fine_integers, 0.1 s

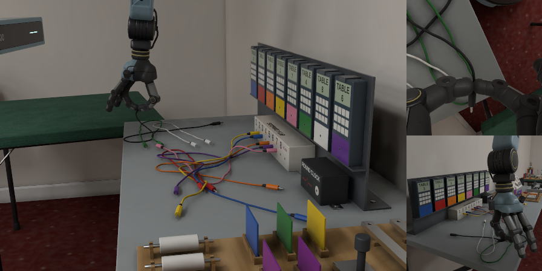R 409 394 64, -11 4 -99, -93 34 12, 0, tips 0 -13 158, 30 95 176, 0 8 160, -30 103 173. Base. Camera 705 -1193 411, -5 96 -27, 100 4 -3
40907,39449,6352,17578,-25162,-1540,0,0,-1314,15806,3034,9484,17627,0,772,16042,-3034,10280,17283,0,0,0

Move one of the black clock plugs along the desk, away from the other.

38012,40413,4572,18800,-24198,-1462,0,0,-412,15299,3034,9524,17615,0,-778,15041,-3034,9793,17472,-1,0,4
